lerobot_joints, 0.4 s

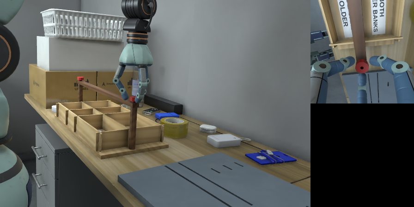R joints -11 3 122 -3 44 49, 348 70 174, 0 0 -100, 81 -58 0, 34, tips 0 -25 146, 21 12 147, -22 12 147. Torso joints 199. Base. Camera -61 -661 325, 54 82 -20, 84 -54 6
{"j1.pos": -11.1, "j2.pos": 3.4, "j3.pos": 122.4, "j4.pos": -2.9, "j5.pos": 44.0, "j6.pos": 48.6, "grip.pos": 24, "thumb_x.pos": 0.0, "thumb_y.pos": -24.9, "thumb_z.pos": 146.1, "index_x.pos": 21.5, "index_y.pos": 12.2, "index_z.pos": 146.5, "middle_x.pos": -21.6, "middle_y.pos": 12.3, "middle_z.pos": 146.7, "t1.pos": 198.7, "forward.pos": 0.0, "left.pos": 0.0, "turn_left.pos": 0.0}

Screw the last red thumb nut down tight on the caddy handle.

{"j1.pos": -11.2, "j2.pos": 3.4, "j3.pos": 122.5, "j4.pos": -3.0, "j5.pos": 43.9, "j6.pos": 0.4, "grip.pos": 24, "thumb_x.pos": 0.0, "thumb_y.pos": -25.0, "thumb_z.pos": 146.1, "index_x.pos": 20.9, "index_y.pos": 11.8, "index_z.pos": 146.5, "middle_x.pos": -21.7, "middle_y.pos": 12.5, "middle_z.pos": 146.7, "t1.pos": 198.7, "forward.pos": 0.0, "left.pos": 0.0, "turn_left.pos": 0.0}
